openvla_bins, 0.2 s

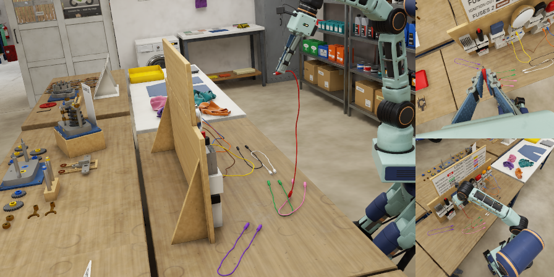R 250 -241 1478, -37 88 29, -7 -34 94, 10. Base. Camera 855, -10 -93 -34

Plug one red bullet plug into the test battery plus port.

125 131 121 128 128 128 0 128 128 128
